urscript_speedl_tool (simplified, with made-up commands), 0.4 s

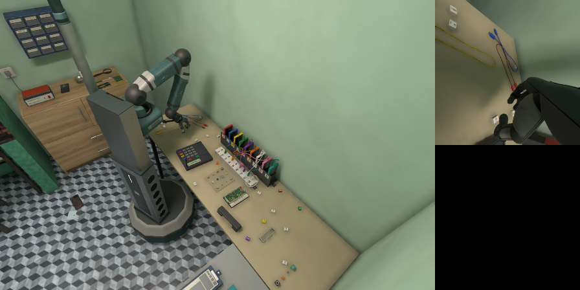R -208 1152 1229, 28 93 -24, 32 15 94, 16, tips 18 25 107, 17 69 108, 6 44 74. Base. Camera 1249, 1 73 69, 100 -1 0

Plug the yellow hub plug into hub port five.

speedl(in_tool([0.227, 0.057, -0.023, -0.29, 0.12, -0.37]), a=5)
rq_move(213)
set_thumb([0.000, 0.000, 0.000])
set_index([0.000, 0.000, 0.000])
set_middle([0.000, 0.000, 0.000])
set_base([0.000, 0.000, 0.000])
